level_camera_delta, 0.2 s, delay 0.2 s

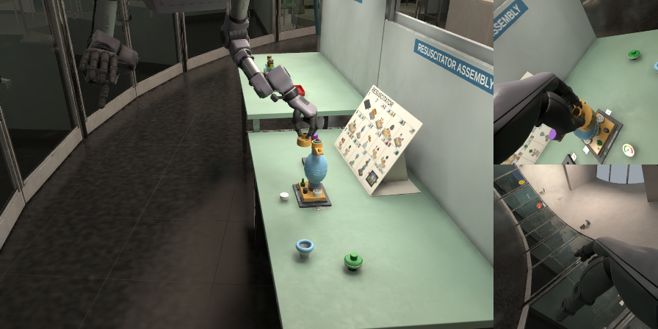R -337 306 988, 0 65 -76, 40 -69 -60, 96, tips 15 -12 123, 26 105 124, 5 106 125, -16 106 122, -40 102 103. L 195 630 1477, 0 100 1, -92 0 38, 13, tips 15 -32 124, 22 -60 126, 5 -60 125, -12 -42 56, -28 -40 51. Base. Camera 916, -1 45 89, 100 2 0

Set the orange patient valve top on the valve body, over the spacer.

R500500500 L511496507500474500487t503477491i499515494m500509496r500499500l500499499 B500500500
